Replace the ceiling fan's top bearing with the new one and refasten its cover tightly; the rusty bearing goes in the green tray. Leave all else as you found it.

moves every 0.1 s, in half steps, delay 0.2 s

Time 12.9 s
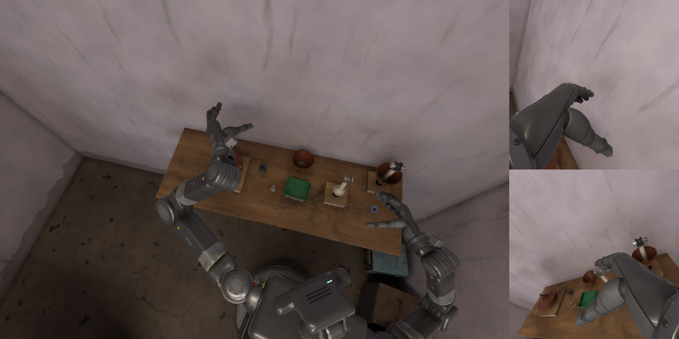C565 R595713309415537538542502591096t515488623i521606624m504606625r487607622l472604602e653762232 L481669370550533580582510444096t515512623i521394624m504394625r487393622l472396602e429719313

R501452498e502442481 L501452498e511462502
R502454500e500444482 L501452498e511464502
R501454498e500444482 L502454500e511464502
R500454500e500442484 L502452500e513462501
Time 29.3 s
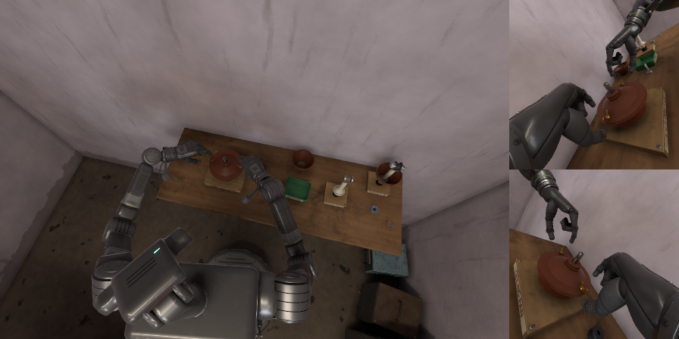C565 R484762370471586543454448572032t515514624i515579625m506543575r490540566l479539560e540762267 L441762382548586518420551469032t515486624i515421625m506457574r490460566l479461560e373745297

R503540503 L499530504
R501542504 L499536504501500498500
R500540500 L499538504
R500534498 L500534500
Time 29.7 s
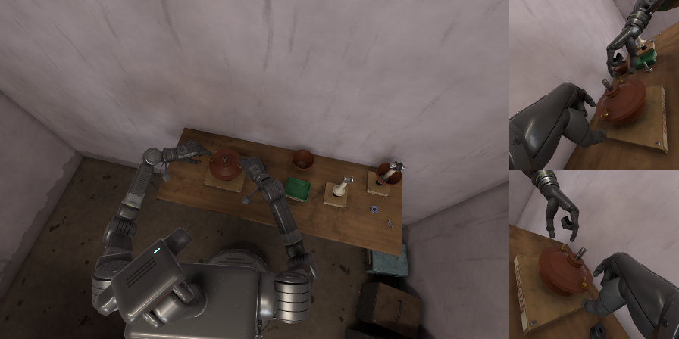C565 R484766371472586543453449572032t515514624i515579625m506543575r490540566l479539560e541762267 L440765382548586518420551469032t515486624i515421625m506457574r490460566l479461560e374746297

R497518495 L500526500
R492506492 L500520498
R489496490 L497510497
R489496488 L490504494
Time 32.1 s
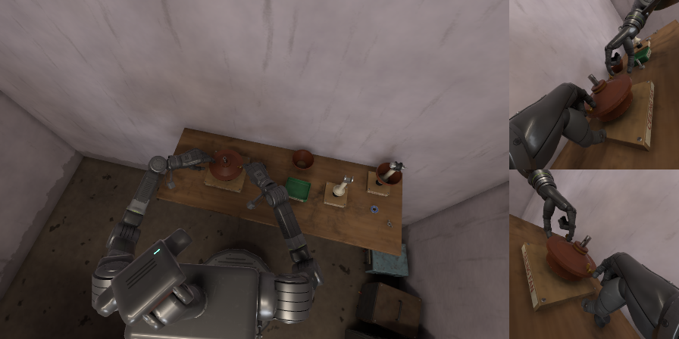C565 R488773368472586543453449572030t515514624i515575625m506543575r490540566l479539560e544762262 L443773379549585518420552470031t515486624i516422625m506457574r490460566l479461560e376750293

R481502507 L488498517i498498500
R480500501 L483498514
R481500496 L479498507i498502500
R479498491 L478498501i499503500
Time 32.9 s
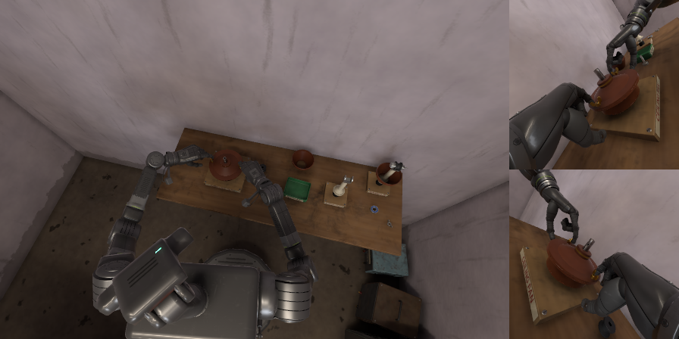C565 R483773370472586543453448572034t515514624i513582625m506543574r490540566l479539560e540763264 L440773383549585518420552470035t515486624i514415626m506457574r490460566l479461560e376748296

R496500476i502496500 L493498479i501507500
R503502477i502495500 L498496476
R510502481i501494500 L507496476i501505500
R515500484i501493500 L511496479i501504500
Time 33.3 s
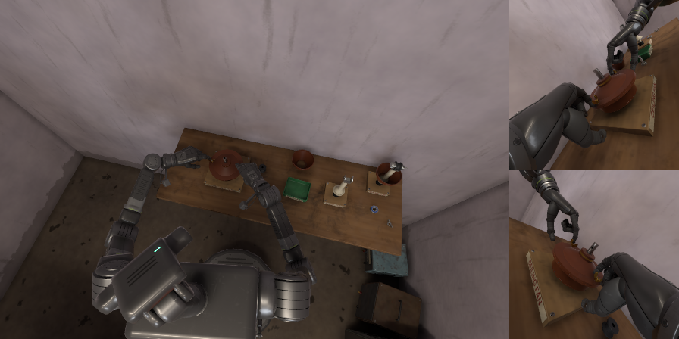C565 R481773367472586543453449572035t515514624i515585626m506543574r490540566l479539560e539764262 L437773381549585519420552469033t515486624i514419625m506457574r490460566l479461560e374749293

R518498490i500493500 L515496484
R521498493i500493500 L518498488i502500501
R522496499i499494499 L520500491i502498501
R521496503 L521500495
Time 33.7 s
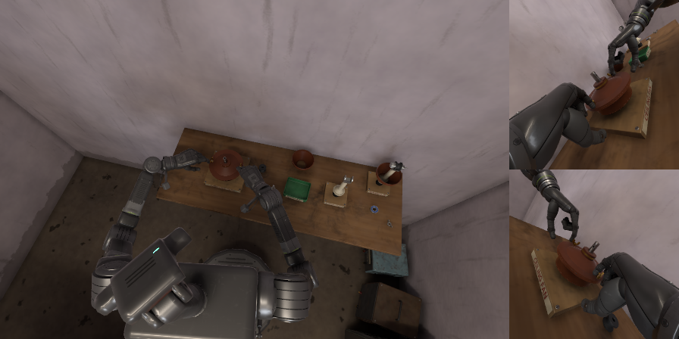C565 R483773364472586543453449572034t515514624i516581626m506543574r490540566l479539560e541764259 L438773377549585519421552469030t514486624i514425625m506457574r490460566l479461560e373750291

R521496509 L521498501i500496501
R518496514i498500500 L518498508i500495500
R516496517 L515498513i500493500
R510496518i498502500 L512500516i500492500
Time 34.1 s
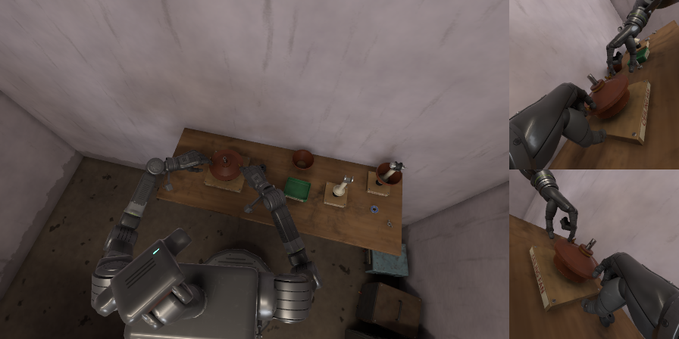C565 R486773365472586543453449572031t515514624i516576625m506543574r490540566l479539560e544763259 L441773376549585519420552470029t514486624i516426625m506457574r490460566l479461560e374750290

R505498519i499503501 L507498519i499492500
R498498519i499505501 L501500520i499493500
R492500516i499506501 L495500522i498494500
R489500515i499506500 L491500521
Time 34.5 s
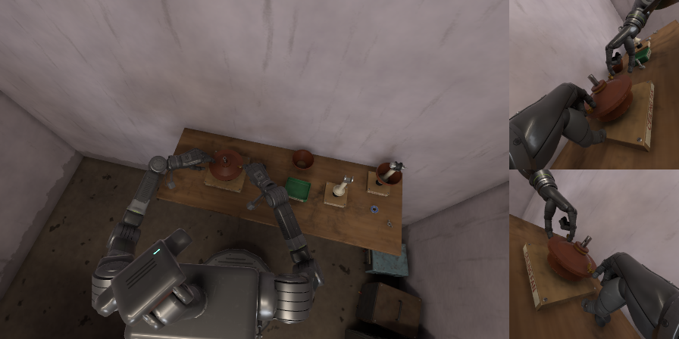C565 R488773368472586543453449572030t515514624i515574625m506543574r490540566l479539560e545762262 L444773379549585518420552470031t514486624i516422625m506457574r490460566l479461560e376750293

R484500512i499506500 L483498516
R483500506i499506500 L480498513i498500500
R479498499 L479498507i498502500
R478498495 L480498501i499503500
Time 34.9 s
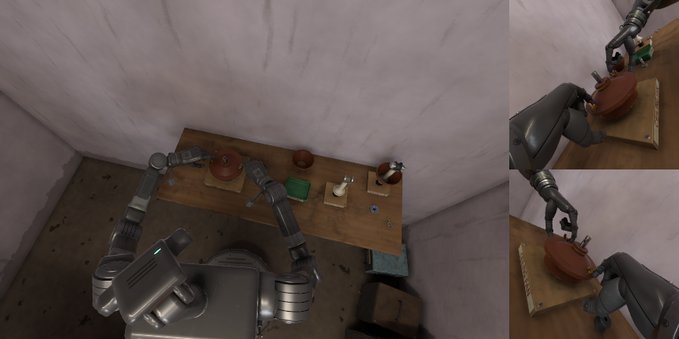C565 R487773371472586543453449572032t515514624i514578626m506543574r490540566l479539560e543762264 L443773382549585518420552470034t514486624i515416625m506457574r490460566l479461560e377749296

R479498491i501504500 L480498494i500505500
R480498486 L481498490i500506500
R481496482 L484498485i500507500
R485496479i502501500 L487500480i500508500
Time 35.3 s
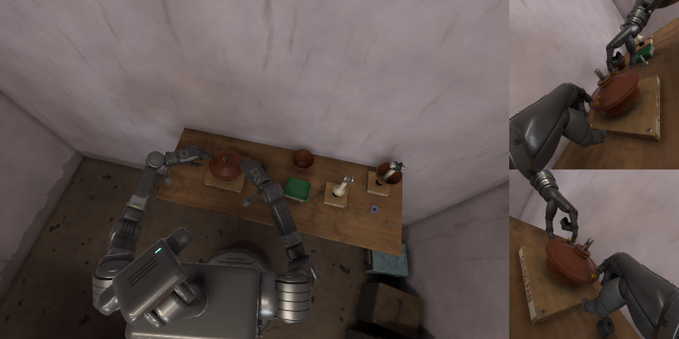C565 R484773371472586543453449572033t515514624i513580626m506543574r490540566l479539560e541763265 L440773383549585518420552470035t515486624i514415625m506457574r490460566l479461560e376748295

R490498476i502499500 L493500477i501508500
R496500476i502497500 L496500476i502508500
R503500477i502495500 L505498476i502507500
R510500481i501494500 L511498479i502505500
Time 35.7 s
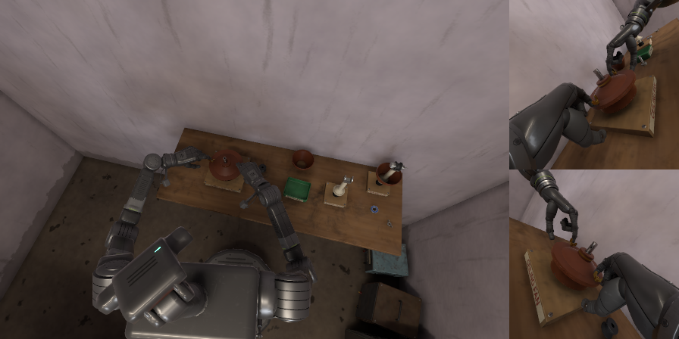C565 R482773369472586543453449572035t515514624i514585625m506543574r490540566l479539560e539764263 L438773381549585519420552469034t515486624i513418625m506457574r490460566l479461560e374749293

R517498486i501493500 L517498484i502502500
R520498491i500493500 L520498487i502500500
R521498495 L521498493i501498500
R520498499i499494499e509498496 L520498497i500496500
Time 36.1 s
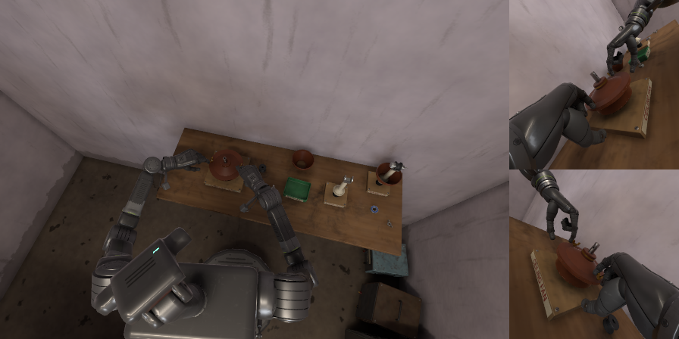C565 R482773365472586543453449572034t515514624i516583625m506543574r490540566l479539560e541764260 L438773377549585519421552469030t514486624i515426625m506457574r490460566l479461560e373750290

R515498503 L515498501i500494500
Li500493500
R504498501i498499500 Li500493501
Ri498501501 Li499492501
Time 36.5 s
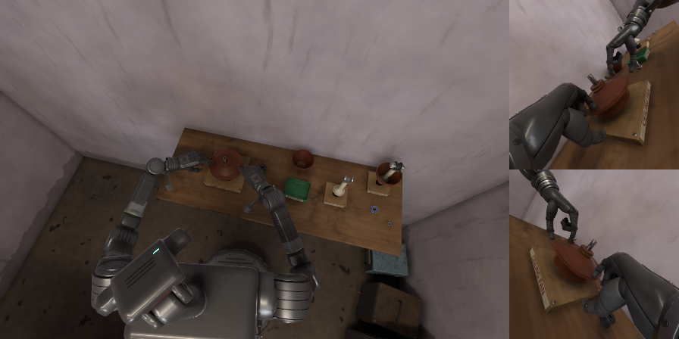C565 R485773364472586543453449572031t515514624i516576625m506543574r490540566l479539560e543763259 L441773376549585518420552470029t514486624i516426625m506457574r490460566l479461560e374751290

Ri498502501 Li499492501
Ri499503500 Li499492500
Ri499503500
Ri499504500 Li499493500
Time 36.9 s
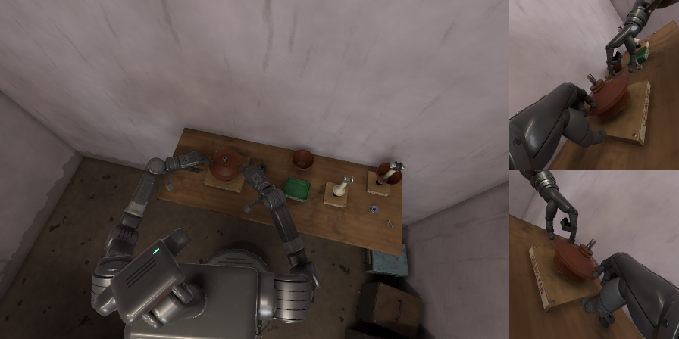C565 R486773364472586543453449572030t515514624i515576625m506543574r490540566l479539560e543763259 L442773376549585518420552470031t514486624i516423626m506457574r490460566l479461560e374751290

R505498503 L505496503
R510498506i499505500 L510496506
R515498511 L511498512
R516496515i499505500 L510500516
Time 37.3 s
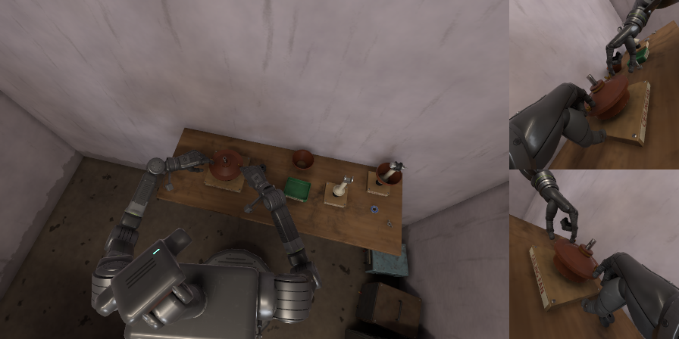C565 R486773364472586543453449572031t515514624i515576625m506543574r490540566l479539560e543763259 L442773376549585518420552470032t514486624i515420626m506457574r490460566l479461560e374751291

R512496518i499505500 L506500517
R505498519 L503498520i499498499
R498498519i499504500 L496498519i499499499
R493500516 L492498518i499500500
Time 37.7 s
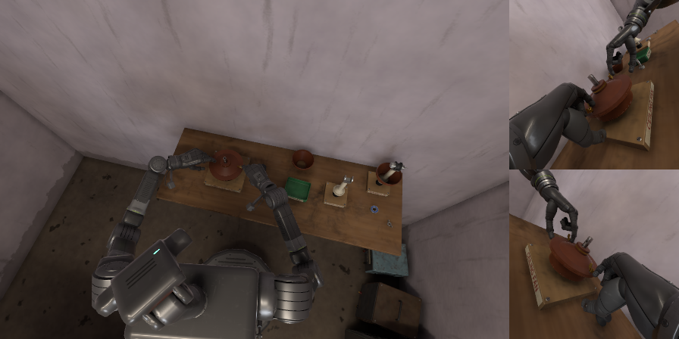C565 R488773367472586543453449572032t515514624i515579625m506543574r490540566l479539560e545762261 L444773379549585518420552470033t514486624i515418626m506457574r490460566l479461560e376750293

R489498515i499504500 L487498515
R484498512 L484498512i499501500
R483498508 L481498507i499503500
R480500501 L478498503
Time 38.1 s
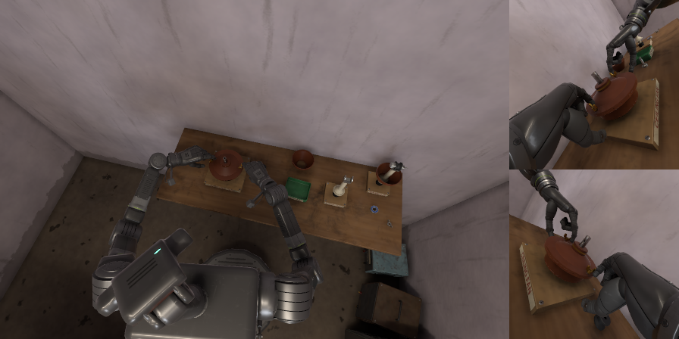C565 R488773370472586543453449572032t515514624i514579625m506543574r490540566l479539560e544762264 L443773382549585518420552470034t514486624i515417625m506457574r490460566l479461560e377749295

R479498497 L479500497i500504500
R480498492i501503500 L480500492i500505500e482496492
R481498488i501502500 L484500485i500506500
R481498482 L487500480i500507500
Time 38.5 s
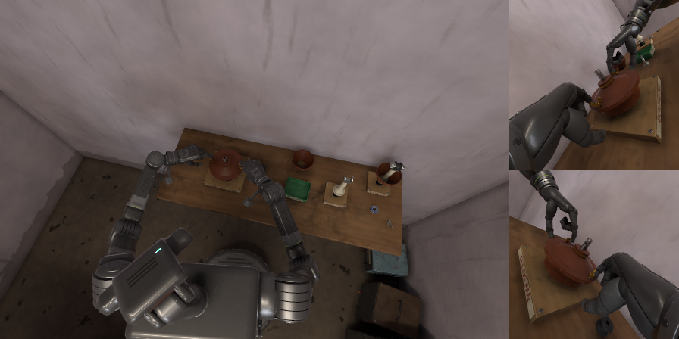C565 R485773371472586543453449572033t515514624i514580625m506543574r490540566l479539560e541763265 L440772383549585519420552470034t514486624i514416625m506457574r490460566l479461560e377748296

R485498479i502500501 L493500477i501507499
R491498478i502498501 L496500476i502507499
R497498478i502496500 L502498475i502506500
R505500478i502494500 L509500475
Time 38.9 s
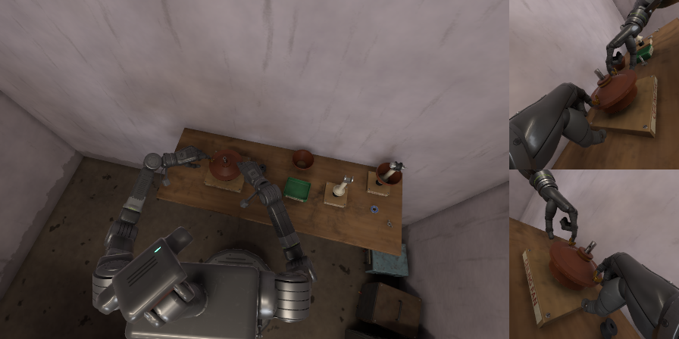C565 R482773369472586543453449572035t515514624i514584625m506543574r490540566l479539560e539764263 L438773381549585519420552469033t514486624i514419625m506457574r490460566l479461560e373748293

R512500481i501494500 L514498480
R515498484i501494500 L519500485i501500500
R518498490i500494500 L520498489
R521498493i500494499 L521500493i501497500
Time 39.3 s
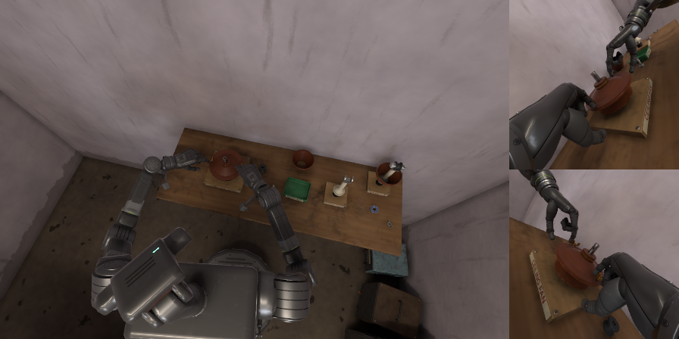C565 R481773366472586543453449572034t515514624i516583626m506543574r490540566l479539560e539764260 L438773377549585519421552469030t514486624i515425625m506457574r490460566l479461560e372749291

R522498499i499495499 L520498499i500495501
R521498503 L520498506i500494501
R521498509 L517498510i500494501
R519498512i499500500 L514498515i500492501
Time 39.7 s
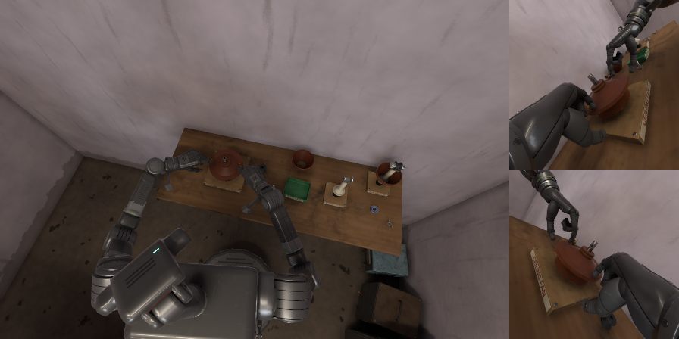C565 R484773364472586543453449572032t515514624i516578625m506543574r490540566l479539560e542763259 L441773376549585519420552469029t514486624i516426625m506457574r490460566l479461560e373750291

R516498515i498501500 L509498519
R512498518i498502500 L503496520i499493500
R505498519 L496498519
R496498519i499504501 L492498518i498495499
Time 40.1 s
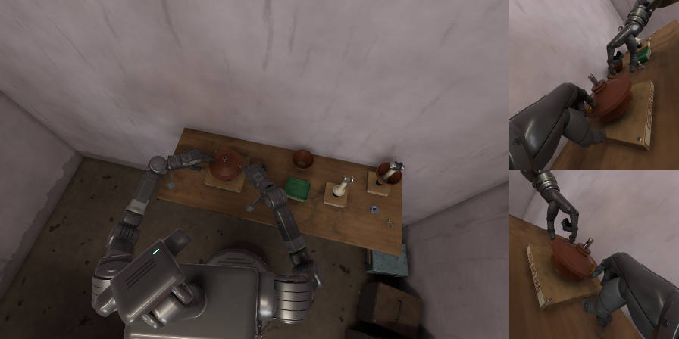C565 R488773366472586543453449572030t515514624i516575625m506543574r490540566l479539560e545762260 L444773379549585518420552470031t514486624i516422626m506457574r490460566l479461560e376750293

R492498516i499505501 L486498518
R487498513i499506501 L483496514i498499499
R486498511 L480498509i498501500
R483498506i500506500 L480498503i498503500
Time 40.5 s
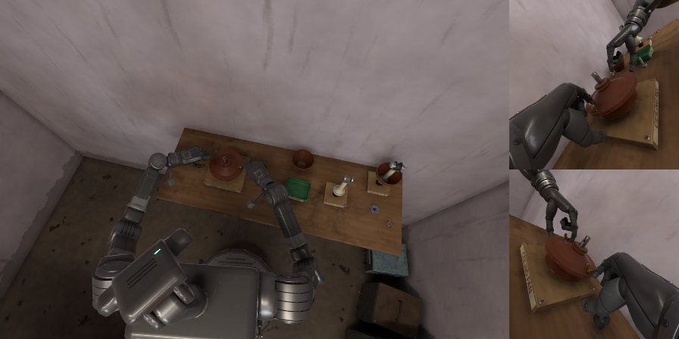C565 R488773369472586543453449572030t515514624i515576625m506543574r490540566l479539560e545762263 L443773381549585518420552470034t514486624i516417625m506457574r490460566l479461560e377749296

R480498501i500505500 L479498497i499505500
R478498495 L482498492i500506500
R479498491 L483498488i500507500
R480498486 L486498483i501508500
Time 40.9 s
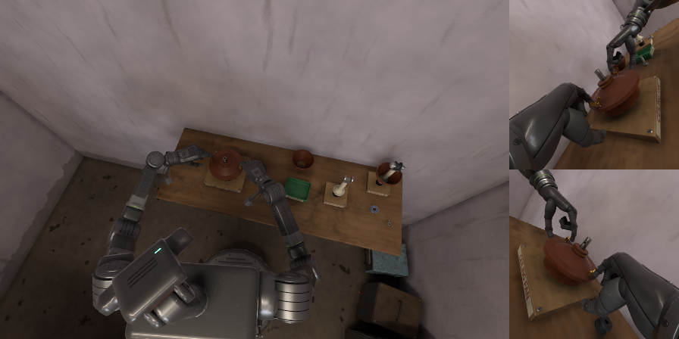C565 R485773371472586543453449572032t515514624i514579626m506543574r490540566l479539560e542762265 L440772383549585518420552470035t515486624i514415625m506457574r490460566l479461560e376748296

R481498482 L491500478i501508500
R485498479i502501499 L496500476i502508500
R491498478i502499499 L503500477i502507500
R498498476i502497500 L509498477
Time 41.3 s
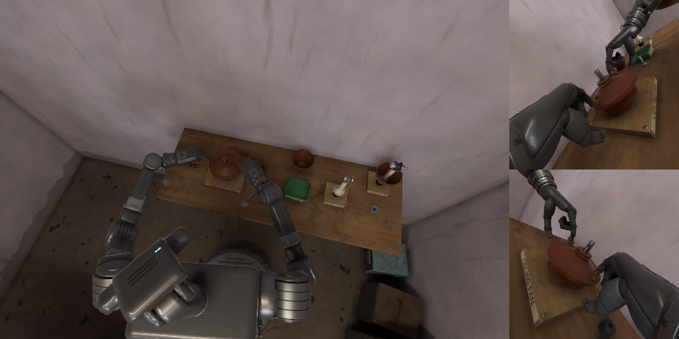C565 R483772370472586543453448572034t515514624i513583626m506543574r490540566l479539560e540763264 L438772381549585519420552469033t515486624i513418625m506457574r490460566l479461560e374748293

R505500478i502495500 L514498480i502503500
R512500481i501494500 L517498486
R515498486i501493500 L520500489i502499501
R518498490i500493500 L520498497i501497501
